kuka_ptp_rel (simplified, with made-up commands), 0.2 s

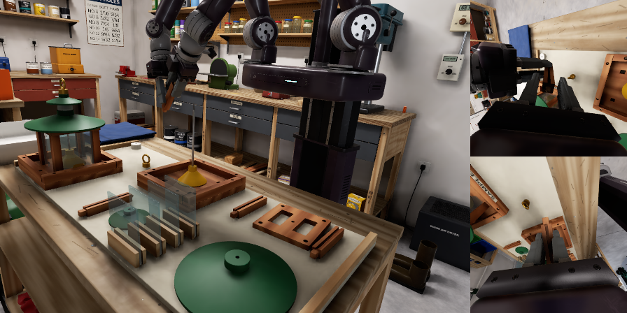R joints 21 17 42 95 29 36 -136, 390 -248 1032, 1 30 -95, -100 0 -1, 19. L joints -36 20 48 76 75 33 -29, 391 -194 1078, 1 -65 -76, 1 76 -65, 38. Torso joints 846. Base. Camera 810 690 1175, -58 -75 -31, -80 59 7

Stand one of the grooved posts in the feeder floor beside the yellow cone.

R: GRIP(0.0)
L: PTP_REL {A1 -0.07, A2 -0.14, A3 0.10, A4 0.06, A5 0.05, A6 -0.20, A7 -0.15}
L: GRIP(2.1)
